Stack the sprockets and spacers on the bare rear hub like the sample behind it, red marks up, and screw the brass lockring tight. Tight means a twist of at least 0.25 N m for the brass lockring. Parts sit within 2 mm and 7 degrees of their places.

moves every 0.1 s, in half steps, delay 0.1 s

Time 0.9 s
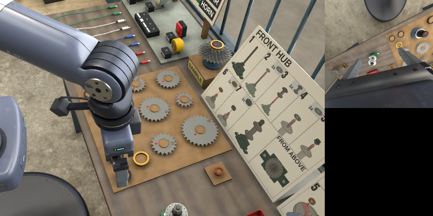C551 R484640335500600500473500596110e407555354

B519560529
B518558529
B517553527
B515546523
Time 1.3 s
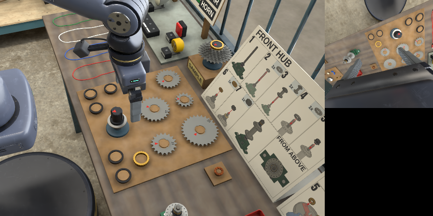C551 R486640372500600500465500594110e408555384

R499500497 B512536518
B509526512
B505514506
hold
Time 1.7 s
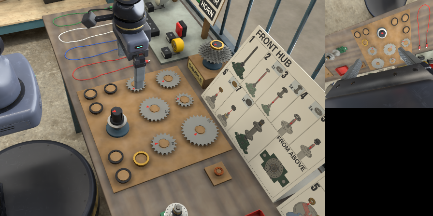C551 R486640393500600500460500592110e407555403

hold
hold
hold
hold
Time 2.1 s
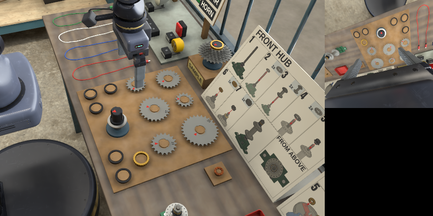C551 R486640393500600500460500592110e407555404

hold
R512512496508514499460
R527526492516526499460
R546542484518530498460
R561554480518532498460
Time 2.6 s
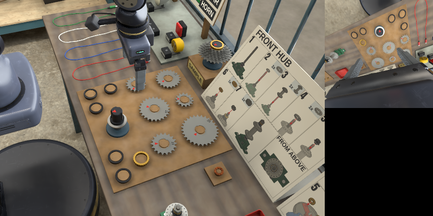C551 R489643392501600506469495595099e410556403

R571564477520532499460
R573566476518530498460
R575568474518530498460
R573568473518532498460
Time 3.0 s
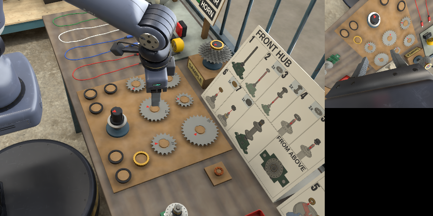C551 R503656387504598519492481598063e427563396

R571570477520532497460
R566570480520532497500
R558574485517532497500
R550576489517532497500
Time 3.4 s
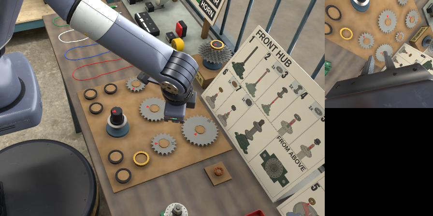C551 R519671382511594532515467593027e443576388

R542576493520532497500
R534576497520530497500
R524572500514526498500
R517566504511522498500
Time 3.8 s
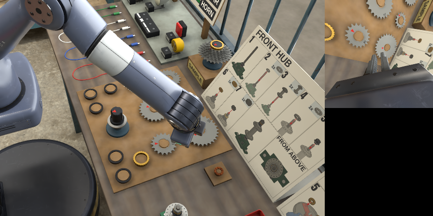C551 R529688380521589541536454581014e453588381

R508546506507512497500
R502528504
R499512502
R499504502500500500500
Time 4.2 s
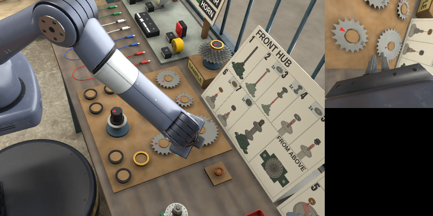C551 R532699381526586544543449575014e457594379

R497500500
hold
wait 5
R499496502
hold
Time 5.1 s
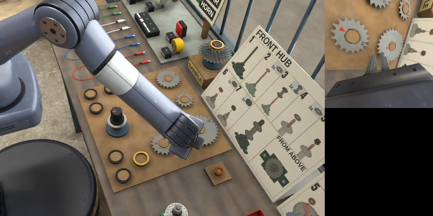C551 R531700381525586544543449575014e457595379

R497498500
hold
hold
R501510506
R505520511
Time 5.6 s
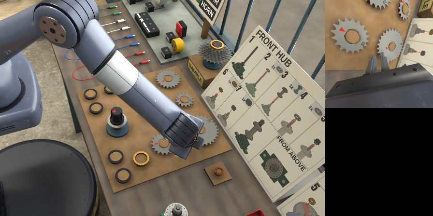C551 R531700381525586544543449575014e457595379

R506520512
R505512511
R503506510504500498500
R503500510508500496500
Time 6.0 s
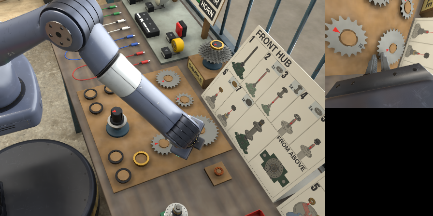C551 R533704384525586544543450575014e459597380

R503498507517500490500
R503496507526500484500
R503496507531500480500
R503496507533500482500
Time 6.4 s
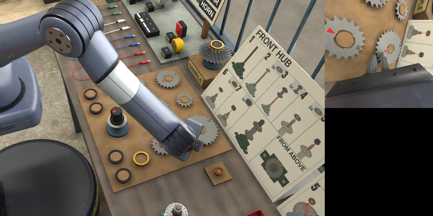C551 R533704385531578554539438568014e459600377

R503496510533500482500
R503496510533500482500
R503494507530500482500
R500490503524502483500
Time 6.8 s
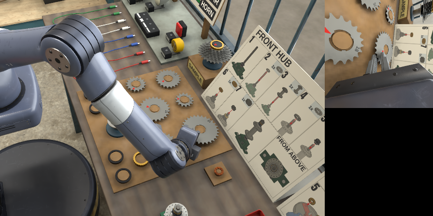C551 R534703386540558571529419550014e460607370

R500486503518502488500
R499486502513500492500
R500490500508500496500
hold
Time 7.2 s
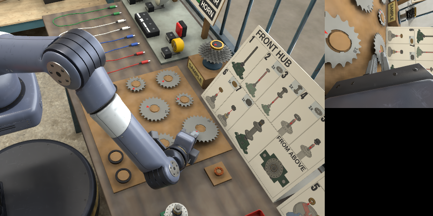C551 R535701387545543578521410538014e460611367

R497498500
R497498500500498500486
hold
hold
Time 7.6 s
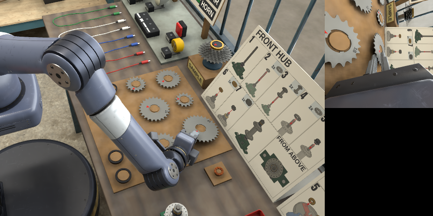C551 R535701387545542579521409536010e460612367

hold
R499498502
R499492504
R501482506
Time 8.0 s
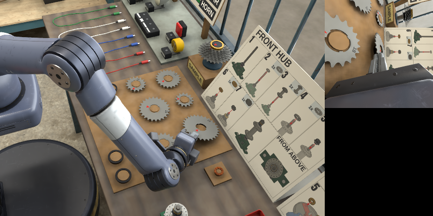C551 R535700387545541579520409536003e460612367

R503472510
R504464512497502500500
R490456510501504498500
R476446503507508493500
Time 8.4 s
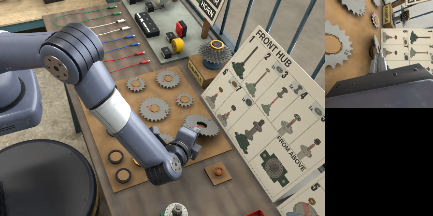C551 R536695389546542578521409536002e459607369

R467442498510512490500
R458442500513516489500
R450446501514516488500
R441454500514516488500
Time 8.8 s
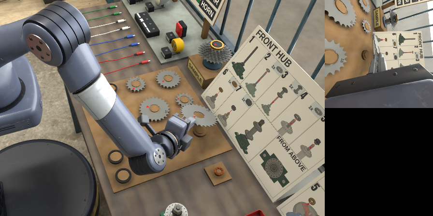C551 R529683389555534576518406529002e453596369

R428464501514516488500
R418474501514516488500
R412486499514514488500
R408494498514514488500
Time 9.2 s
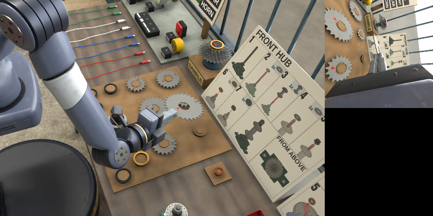C551 R514675389567521571513402517002e445587367

R407496500514516488500
R406496502514516488500
R404496500514516488500
R405498499513514489500
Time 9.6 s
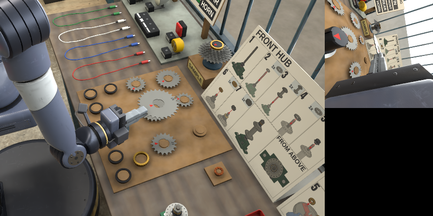C551 R494674388577508563505400506002e439587360

R407500500507508493500
R408504501505504496500
R423520502
R443534504501498498500
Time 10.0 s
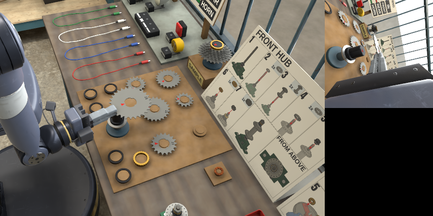C551 R473675388582500557500400500002e430591348

R470534504
R489526502
R497514500
R499506502
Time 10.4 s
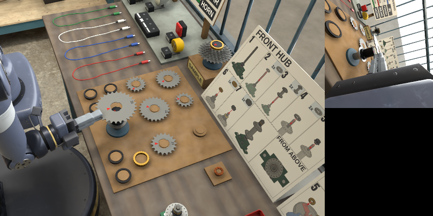C551 R465681388582499557500400500002e427599339

hold
hold
hold
R500500500
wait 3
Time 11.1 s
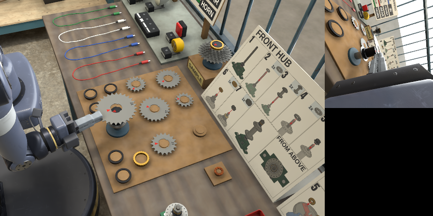C551 R465682388582500558500400500002e427600339

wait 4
R500506503
R500512503
R502516501
R500516500
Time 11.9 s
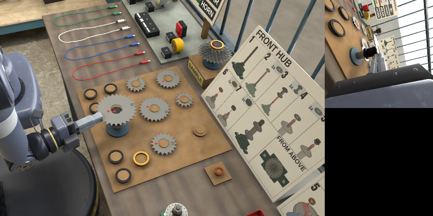C551 R465684388582500558500400500002e428602338

R500514500
R499514502
hold
hold
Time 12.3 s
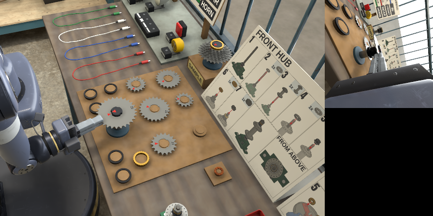C551 R465687388582500557500400500002e429606337

hold
R500510500
R500520500
R499524502
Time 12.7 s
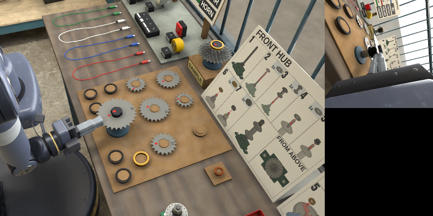C551 R466689388582500558500400500002e429607336

R499522502
R499518502
R502512501
hold
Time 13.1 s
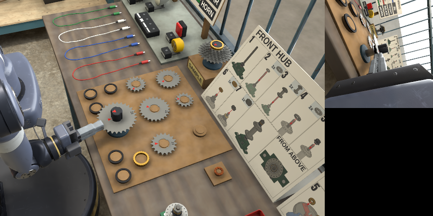C551 R465693388582499557500400500002e430613334

R499500502
R499500502
hold
R500500500500498500514
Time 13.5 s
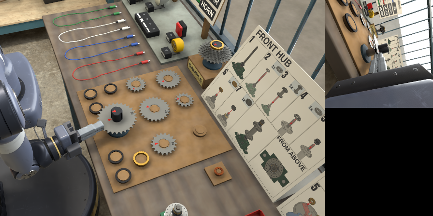C551 R466694388582499557499400499002e430614334

R500500500500498500510
hold
hold
R497500500
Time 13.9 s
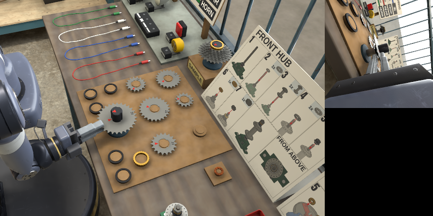C551 R466694388581499558499400499012e430614334

R489500495
R479498488499500502500
R480496483495500507500
R487494484492500511500
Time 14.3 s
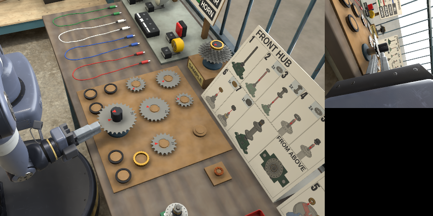C551 R463694386581500558501400500012e427613332

R499492487486500520500
R509492491481500526540
R512492494479500529540
R510494493479500529540
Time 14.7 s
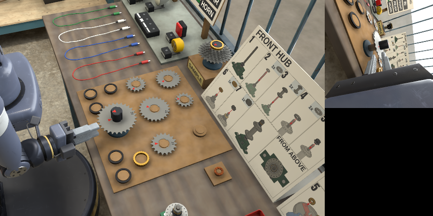C551 R463692383580520557517402511022e423600337

R511494491479500529500
R511494491478500531500
R511496491478500531500
R511498491479500529500
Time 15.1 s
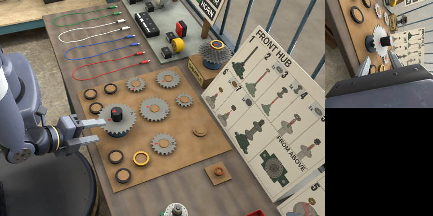C551 R465691381572547551538412527058e422582351

R513498489479498529500
R514498488479498529500
R512500486479500529500
R512502486479500529500
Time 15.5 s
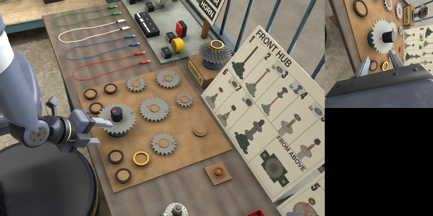C551 R468691379559569543556427540058e421570367

R512504486479500529500
R513506485478500531500
R512506484478500531500
R510508485479500529500
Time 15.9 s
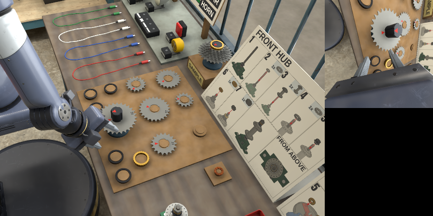C551 R471692376541586530570449550058e421565378

R510510485479500529500
R510510485479500529500
R509512487479500529500
R506514487478500531500
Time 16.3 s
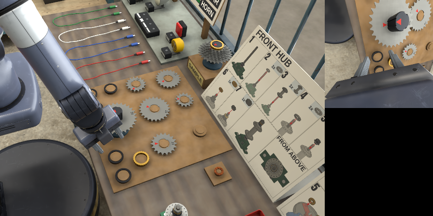C551 R473694372521596516578474556058e424564384

R505514486479502529500
R506512485481502526500
R508512489488500516500
R510512493
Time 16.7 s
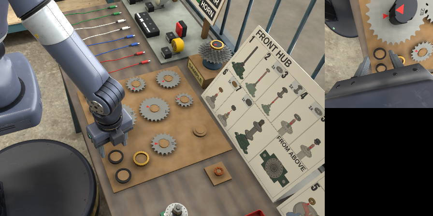C551 R475697369501600501581498558058e432568387

R506508495
hold
hold
R499500502
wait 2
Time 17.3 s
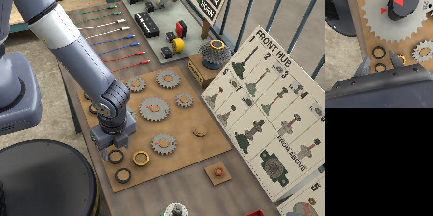C551 R477699369500600501581499558058e434570386

hold
R498514499
R498526499498502499500
R498526499
R500520500
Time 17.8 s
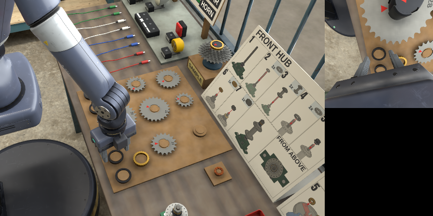C551 R476702368500600500582500558058e436571386

R500514500
R500508500
hold
hold
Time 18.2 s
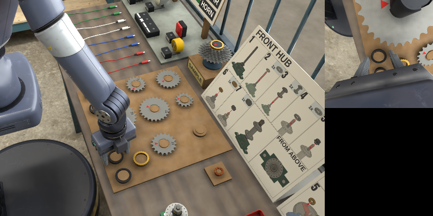C551 R477705368501600500582499557058e439573385

R499498502500500500473
hold
hold
hold
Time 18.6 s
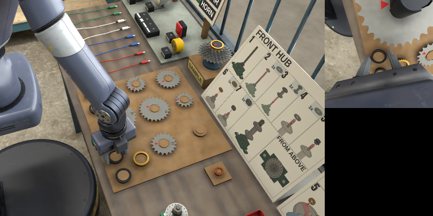C551 R476705369501600500582499557046e439573385

hold
hold
R498498499
R498488499
R500474500
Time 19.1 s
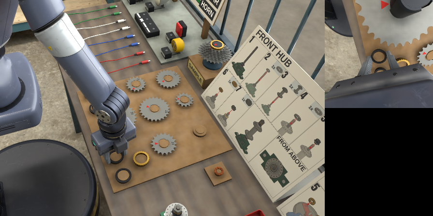C551 R476705368500600500582500557043e438573385

R499454504
R500436510
R499422526
R496416547
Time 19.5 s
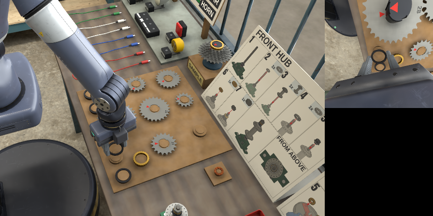C551 R476694370501600500582499557043e432568388

R496430571
R496454588
R496480588
R496498575500502500500
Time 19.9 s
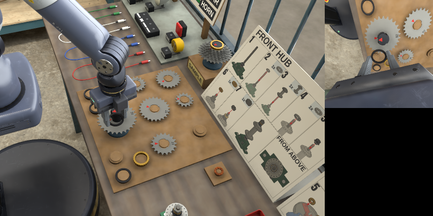C551 R476680386501600499582500557043e421560398

R497510549
R500514524
R500514507
hold
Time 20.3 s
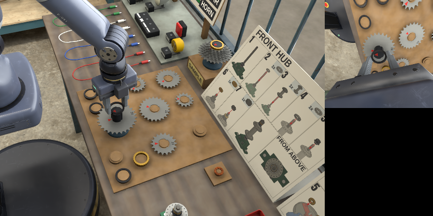C551 R475683395501600499582500557043e421560403

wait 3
R500500500
hold
hold
R498504499
R498510499
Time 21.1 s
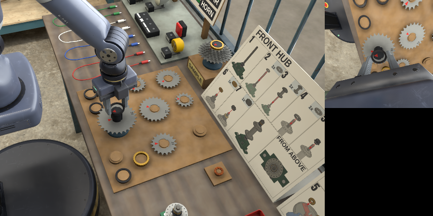C551 R475683396501600500582500557043e422560403

R498514499
R498516499
R498520499
R500524500
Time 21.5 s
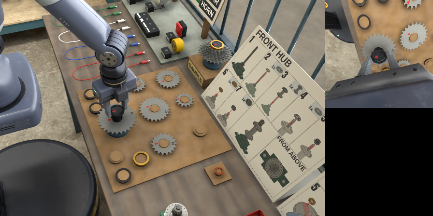C551 R475686395501600500582500557043e424561403

R500528500
R500528500
R500520500
R498510499
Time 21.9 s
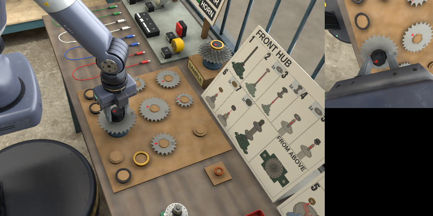C551 R475692395501600500582500557043e429563402

R498504499
hold
hold
R500500500500500500514
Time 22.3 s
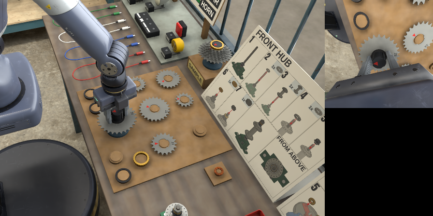C551 R475693395501600500582500557043e430564402

R500500500500500500510
hold
hold
R499492502500498500540
R499476502500494500540
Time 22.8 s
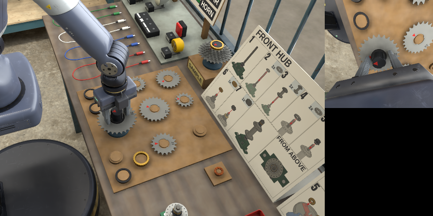C551 R475693395501600500582500557053e430564402

R507456505500488500540
R517440510500482500540
R537444524500478500538
R560466540500476500500
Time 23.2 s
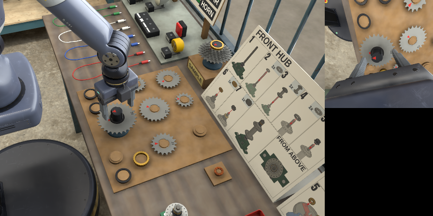C551 R477685397501600500577500564081e424561403

R575492551502476501500
R578512553502476501500
R573530549500476500500
R565546544500476500500
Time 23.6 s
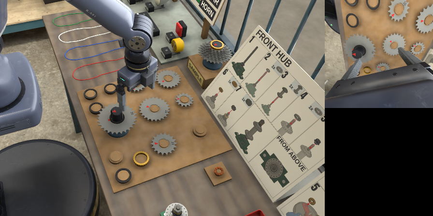C551 R492682407500600500564500577110e431565407

R547558534501476498500
R529564521501476498500
R513554509501482498500
R505536503
